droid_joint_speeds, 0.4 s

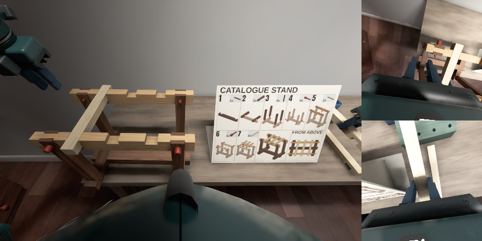R joints 81 81 -92 69 -84 65 -14, 458 -612 939, 26 0 -97, 2 -100 0, 28. L joints 101 72 -79 110 91 -96 38, 445 350 1127, 26 0 -97, 0 -100 0, 26. Torso joints 431. Base. Head 0 48. Camera 108 0 1357, 67 0 -74, 0 -100 0

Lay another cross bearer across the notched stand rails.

[0.22, 0.03, 0.17, 0.06, -0.17, 0.34, 0.15, 1.00, 0.00, 0.00, 0.00, 0.00, 0.00, 0.00, 0.00, 0.76, 0.000, 0.000, 0.000, 0.000, 0.00, 0.00]
